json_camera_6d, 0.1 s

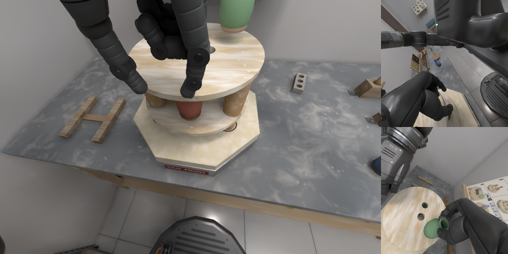R 69 -232 176, 6 56 83, -90 -32 29, 16, tips 15 29 124, 25 59 126, 6 61 125, -10 43 56, -22 42 51. L -27 -42 132, 6 60 80, -98 -11 15, 21, tips 15 -21 124, 15 -72 126, 7 -44 74, -10 -40 66, -22 -39 59. Base. Camera 361, -6 -56 -83
{"right": {"position": [0.069, -0.232, 0.176], "rotation": [-0.427, 0.765, -0.482, -0.902, -0.322, 0.288], "gripper": 0.016, "thumb": [0.015, 0.029, 0.124], "index": [0.025, 0.059, 0.126], "middle": [0.006, 0.061, 0.125], "ring": [-0.010, 0.043, 0.056], "little": [-0.022, 0.042, 0.051]}, "left": {"position": [-0.027, -0.042, 0.132], "rotation": [-0.178, 0.793, -0.583, -0.982, -0.108, 0.154], "gripper": 0.021, "thumb": [0.015, -0.021, 0.124], "index": [0.015, -0.072, 0.126], "middle": [0.007, -0.044, 0.074], "ring": [-0.010, -0.040, 0.066], "little": [-0.022, -0.039, 0.059]}, "base": [0.000, 0.000, 0.000]}

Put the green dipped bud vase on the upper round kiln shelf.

{"right": {"position": [0.065, -0.230, 0.180], "rotation": [-0.427, 0.765, -0.483, -0.902, -0.324, 0.285], "gripper": 0.002, "thumb": [0.017, 0.042, 0.121], "index": [0.023, 0.052, 0.123], "middle": [0.006, 0.057, 0.124], "ring": [-0.010, 0.044, 0.056], "little": [-0.021, 0.041, 0.052]}, "left": {"position": [-0.027, -0.042, 0.132], "rotation": [-0.178, 0.793, -0.583, -0.982, -0.109, 0.153], "gripper": 0.021, "thumb": [0.015, -0.022, 0.124], "index": [0.015, -0.072, 0.126], "middle": [0.007, -0.044, 0.074], "ring": [-0.010, -0.041, 0.066], "little": [-0.021, -0.039, 0.059]}, "base": [0.000, 0.000, 0.000]}
